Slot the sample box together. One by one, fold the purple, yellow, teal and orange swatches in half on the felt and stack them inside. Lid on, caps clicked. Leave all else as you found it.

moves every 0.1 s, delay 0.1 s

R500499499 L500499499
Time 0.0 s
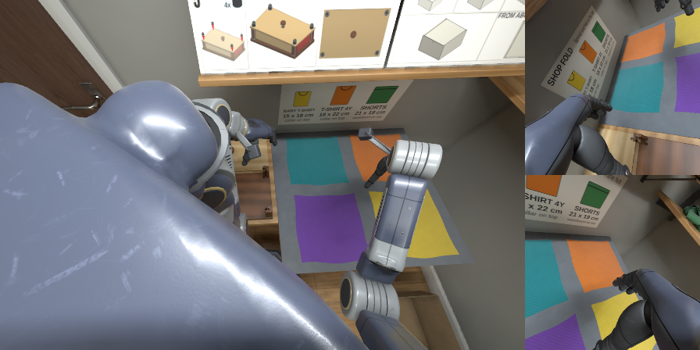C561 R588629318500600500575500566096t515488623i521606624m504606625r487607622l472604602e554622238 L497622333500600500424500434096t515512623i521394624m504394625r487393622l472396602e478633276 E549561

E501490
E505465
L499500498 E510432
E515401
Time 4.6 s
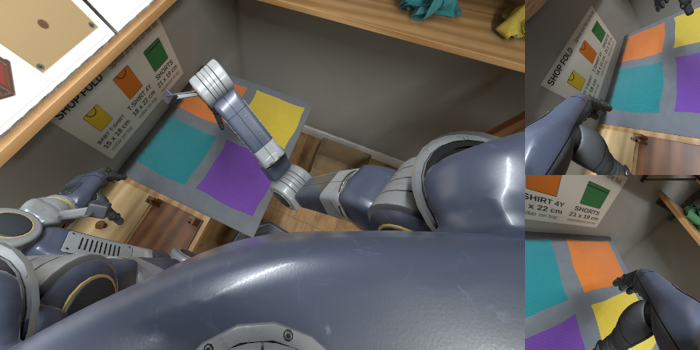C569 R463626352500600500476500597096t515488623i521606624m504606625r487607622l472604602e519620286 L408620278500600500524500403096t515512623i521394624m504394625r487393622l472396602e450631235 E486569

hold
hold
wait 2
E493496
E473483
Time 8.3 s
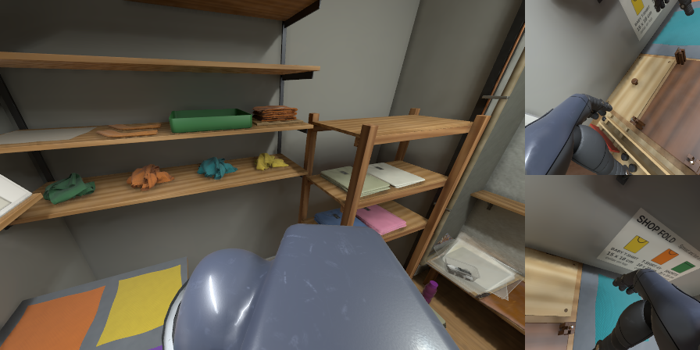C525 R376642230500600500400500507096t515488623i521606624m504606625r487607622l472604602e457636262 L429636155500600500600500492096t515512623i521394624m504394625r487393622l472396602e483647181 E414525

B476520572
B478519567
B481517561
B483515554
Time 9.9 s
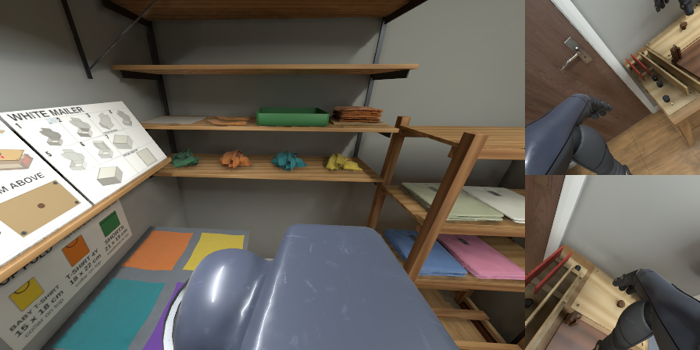C525 R376642230500600500400500507096t515488623i521606624m504606625r487607622l472604602e456636262 L429636154500600500600500492096t515512623i521394624m504394625r487393622l472396602e483647181 E414525

E555523
E587535
E616547
E638556
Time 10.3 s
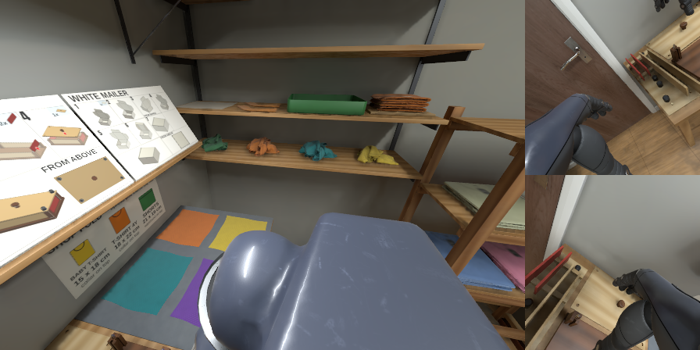C530 R379640254500600500404500526096t515488623i521606624m504606625r487607622l472604602e464634270 L416634170500600500596500473096t515512623i521394624m504394625r487393622l472396602e474645185 E425530

E652562
E658564
E655563
E642558
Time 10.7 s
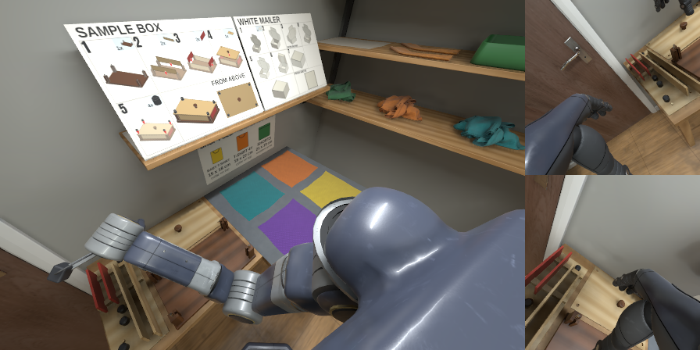C544 R417634321500600500438500578096t515488623i521606624m504606625r487607622l472604602e496628284 L398628231500600500562500422096t515512623i521394624m504394625r487393622l472396602e454639209 E461544

E621550
E593538
E561525
hold
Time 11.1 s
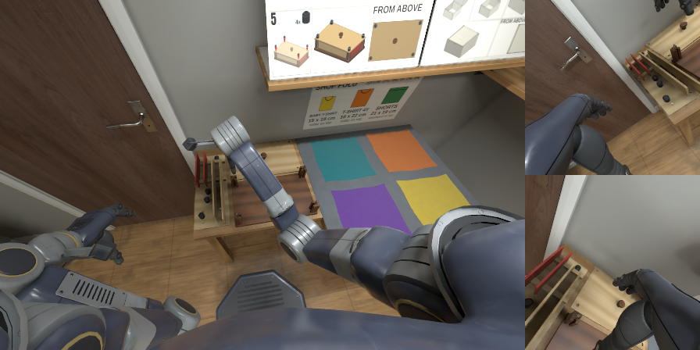C557 R479630353500600500489500599096t515488623i521606624m504606625r487607622l472604602e526623280 L415624287500600500511500401096t515512623i521394624m504394625r487393622l472396602e451635239 E494557

hold
hold
hold
hold
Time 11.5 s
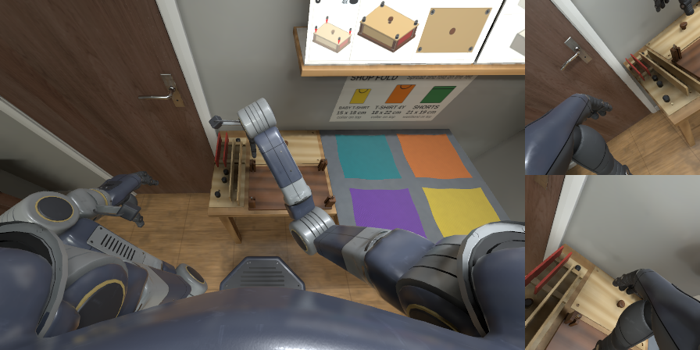C560 R493629355500600500500500600096t515488623i521606624m504606625r487607622l472604602e531623277 L422623297500600500500500400096t515512623i521394624m504394625r487393622l472396602e452634245 E500560

hold
Rt500501500i500499500m500499500r500499500
R500501499500497500500t500509501i500491501m500491500r500491500l500493504
R498503498500493500500t500511501i500487501m500488500r500488500l500491505
R496505497500488500500t500515501i500486501m500488500r500488500l501491504
R495506497500485500500t500513500i500488500m500488500r500488500l501490504
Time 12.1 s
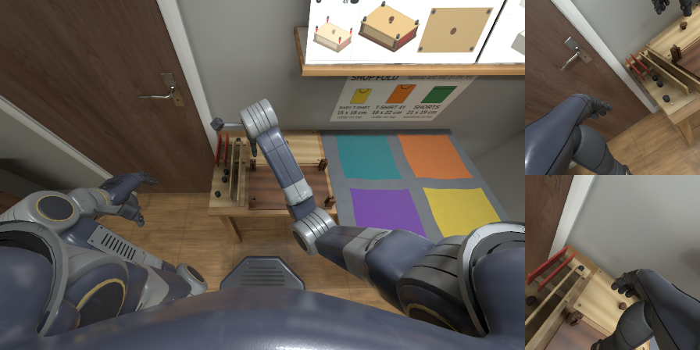C560 R492630355500600500493500600083t515497624i521595625m504597625r488597622l472597606e531623277 L422623297500600500500500400096t515512623i521394624m504394625r487393622l472396602e452634245 E500560

R495507497500484500500t500513500i500488500m500488500r500488500l500492503
R495508497501484501500t500513500i500489500m500488500r500488500l500487502
R495508496500484501500t500513500i500488500m500488500r500488500l500487501
R495507496500485500500t500511500i500488500m500488500r500488500l500490499
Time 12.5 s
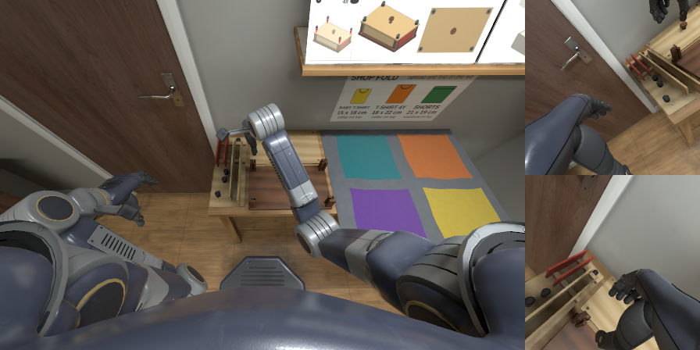C560 R489634354500600500469500595053t515513624i521580626m504582625r488582622l473584610e534624275 L422623297500600500500500400096t515512623i521394624m504394625r487393622l472396602e452634245 E500560

R495507497500485500500t500509500i500487500m500488500r500488500l500491499
R495508497500484500500t500509500i500494500m500489500r500489500l500490500
R495508497500484501500t500504500i500495500m500495500r500495500l500494500
R495507497500484501500t500503500m500496500r500496500l500495500
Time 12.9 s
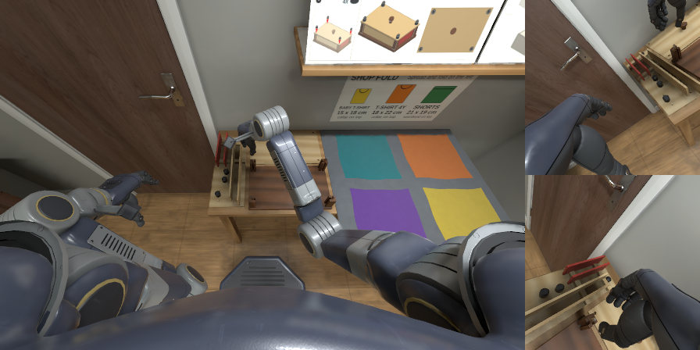C560 R487637353501600500447500585028t515525624i521568626m504568625r488568622l472571609e536625275 L422623297500600500500500400096t515512623i521394624m504394625r487393622l472396602e452634245 E500560

R495507497500484500500t500502499i500497499
R495507497500484500500t501512497i500493498m500496499
R495507496500484501500t500503499i500498499m500499499
R495507496500484501500t501509498i500495499m500497499
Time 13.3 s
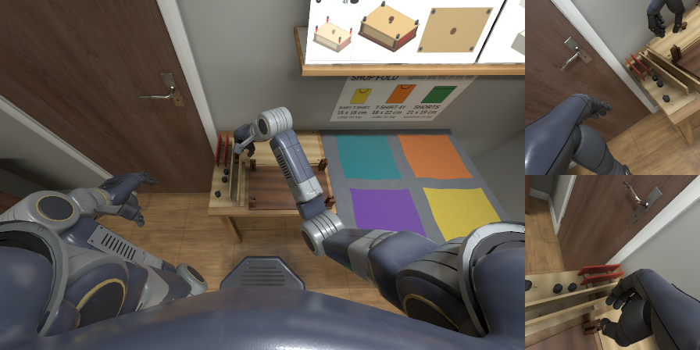C560 R484641352500600500428500570017t516532623i521562624m504565625r488566622l472568609e537625276 L422623297500600500500500400096t515512623i521394624m504394625r487393622l472396602e452634245 E500560

R495507497501485500500t499495501i500504501m500501500
R494508497500485500500t499496502m500501501
R494508497500484500500i500504501
R495507497500484500500
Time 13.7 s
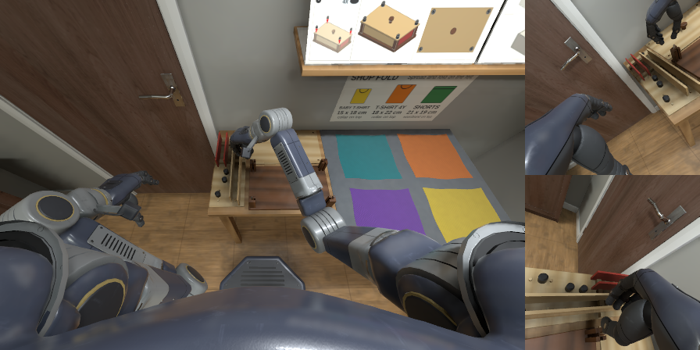C560 R481644351500600500414500551020t515529624i521565625m504565625r488566622l472568609e538624278 L422623297500600500500500400096t515512623i521394624m504394625r487393622l472396602e452634245 E500560

R495507497500484501500
R495507496500484501500
R495507496500484500500
R495507497500485500500
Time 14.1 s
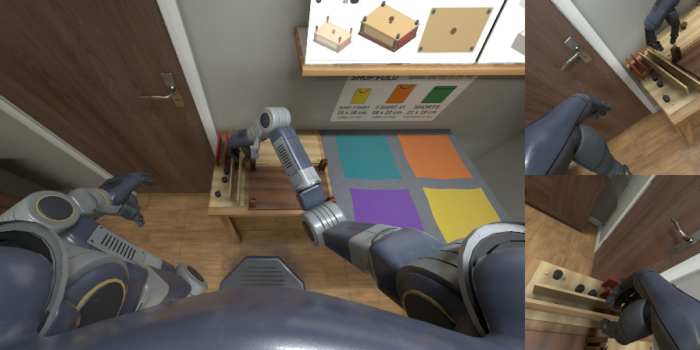C560 R479648350500600500404500528022t515528625i521565625m504565625r488566622l472568609e538622281 L422623297500600500500500400096t515512623i521394624m504394625r487393622l472396602e452634245 E500560

R495507497500485500500
R495507497500485500500
R496506497500487500500
R497504498500491501500
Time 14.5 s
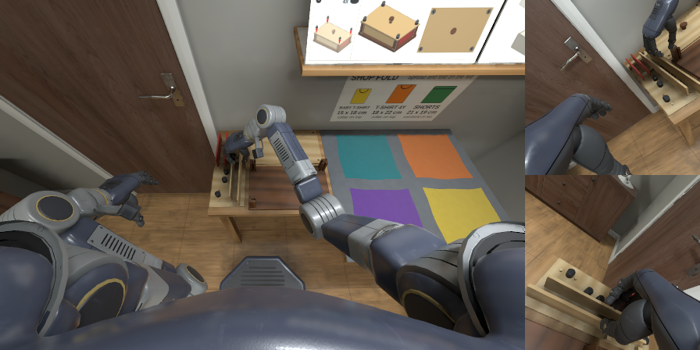C560 R476651349500600500400500505022t515528625i521565625m504565625r488566622l472568609e537619285 L422623297500600500500500400096t515512623i521394624m504394625r487393622l472396602e452634245 E500560

R499501499500496501500
hold
R501500498500500500500
hold
hold
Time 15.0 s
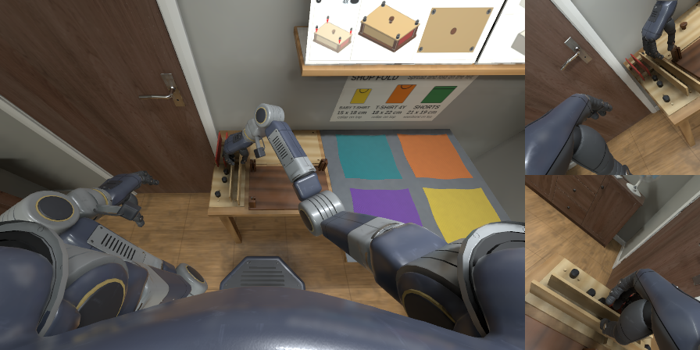C560 R476652349500600500400500499022t515528625i521565625m504565625r488566622l472568609e537618286 L422623297500600500500500400096t515512623i521394624m504394625r487393622l472396602e452634245 E500560

hold
R501499499
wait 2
R501502499t500503500i500497500m500497500r500497500l500497500
R501506500t501508498i500498499m500498499
R501510502t500503500i500498500m500497500
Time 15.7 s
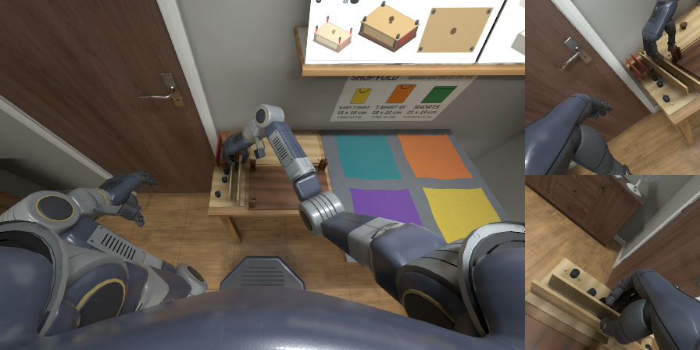C560 R476653348500600500400500499019t515530625i521564625m504564626r488564622l472567609e537618286 L422623297500600500500500400096t515512623i521394624m504394625r487393622l472396602e452634245 E500560

R501513503i500499500m500499500
R502514503
R502514503501500500500t500499500
R501514502
